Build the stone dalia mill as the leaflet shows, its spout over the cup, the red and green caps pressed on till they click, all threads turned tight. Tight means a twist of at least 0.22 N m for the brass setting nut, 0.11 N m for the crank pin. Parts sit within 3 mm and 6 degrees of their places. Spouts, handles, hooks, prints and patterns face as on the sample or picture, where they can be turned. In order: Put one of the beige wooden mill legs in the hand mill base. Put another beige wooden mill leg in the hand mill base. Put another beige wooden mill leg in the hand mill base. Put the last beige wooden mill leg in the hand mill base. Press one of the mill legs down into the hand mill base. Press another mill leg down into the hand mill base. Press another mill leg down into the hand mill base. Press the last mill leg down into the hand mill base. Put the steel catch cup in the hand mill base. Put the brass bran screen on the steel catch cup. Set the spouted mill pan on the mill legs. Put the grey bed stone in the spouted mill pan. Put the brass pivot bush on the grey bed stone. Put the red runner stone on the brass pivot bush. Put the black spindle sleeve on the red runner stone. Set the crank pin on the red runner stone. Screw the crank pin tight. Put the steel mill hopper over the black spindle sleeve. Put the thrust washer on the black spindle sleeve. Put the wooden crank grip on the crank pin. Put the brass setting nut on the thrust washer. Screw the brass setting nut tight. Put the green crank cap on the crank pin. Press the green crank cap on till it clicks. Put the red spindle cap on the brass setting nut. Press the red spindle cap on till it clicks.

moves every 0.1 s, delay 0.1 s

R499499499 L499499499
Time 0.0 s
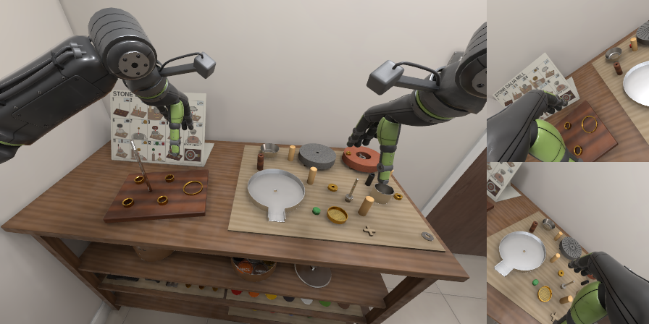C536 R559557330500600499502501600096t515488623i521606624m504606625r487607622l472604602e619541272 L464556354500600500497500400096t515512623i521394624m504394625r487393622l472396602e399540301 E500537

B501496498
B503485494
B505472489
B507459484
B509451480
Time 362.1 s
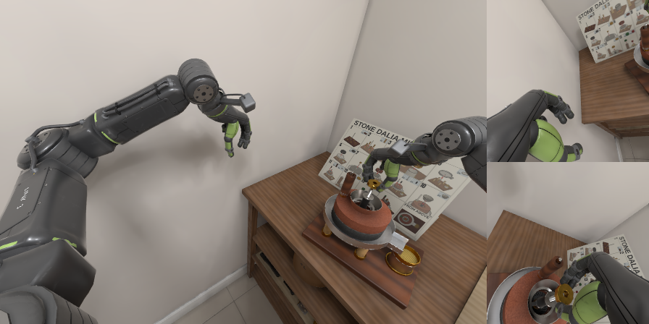C536 R589592353500600499486501599027t514524624i524565625m507567625r490542559l479541553e607564258 L496572371500600500443500418040t515481625i524426625m506426625r490460566l478461559e413552329 E528536

Rt501507499m499497499
Rt501511498i499497500m499496499r500500499l500500499
R501499497t501513497i499496499m500495498r500501497l501501498
R502499496t501511498m500495498
Rt500507499r500501497l500501498
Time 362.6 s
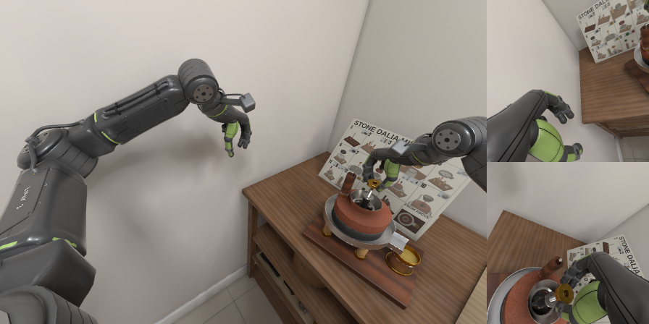C536 R589592353500600499487501599026t515526624i524566626m506567626r490542560l478540554e607564258 L496573371500600500443500418040t515481625i524426625m506426625r490460566l478461559e413552329 E528536

Rt500506499i500497499m500496499
Rt500505499r500500499
Rt500505499i500498500m500497499r500500501
R499500499t500504499l501500501
R498502499499500501500r500499502l501499502
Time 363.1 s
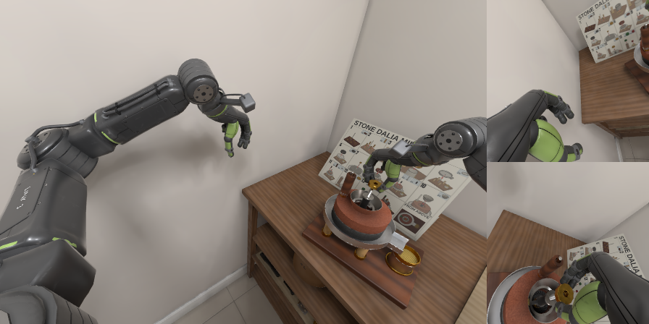C536 R589592352500600499487501599026t515525624i524566625m506567625r490542557l478541552e608564257 L496573371500600500443500418040t515481625i524426625m506426625r490460566l478461559e413552329 E528536

R498504499t500503499i499499499m500498499r500499503
R499504499i499499500l500499502
R500504498t500504499r500500502l500500502
R500504498t500508499i500497500m500497499
R501503498t501512498i500495499m500495499r500500499l500501499
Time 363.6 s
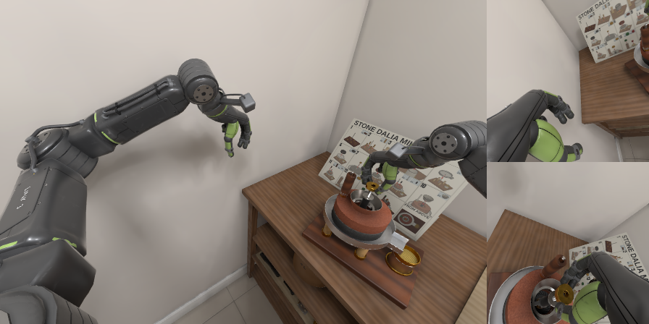C536 R589594353499600498487501599027t515524624i523566626m506567625r490541561l478540555e607565257 L496573371500600500443500418040t515481625i524426625m506426625r490460566l478461559e413552329 E528536

Rt501511498r500500497l500501498
Rt500508499i499496499
Rt500506499i499497499m500496499l500500498
Rt500504499i499498499r499501499
R500501498t500503499m500497499r500500501l501499501
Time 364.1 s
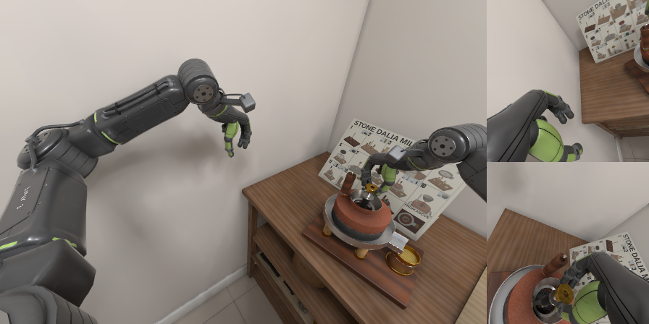C536 R589595353499600498487501599026t515525625i524565626m507567626r490541558l478541553e607566257 L496573371500600500443500418040t515481625i524426625m506426625r490460566l478461559e413552329 E528536

R500505498r500500503l501499502
R500507498t500503500i500499500m500498499l501499503
R500507499r500499503
R500505499t500506499i500498500m500497499
Rt500505499
